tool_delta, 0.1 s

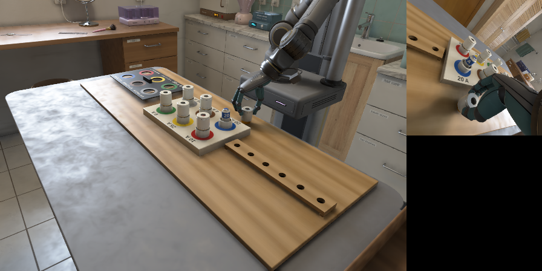R 144 359 741, 0 100 0, -100 0 -5, 26, tips 12 19 104, 20 57 106, 5 59 105. Base. Camera 408, 2 52 86, 100 -4 0

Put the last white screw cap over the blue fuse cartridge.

R503503480500500488485t502519495i499490497m500491497 B500500500
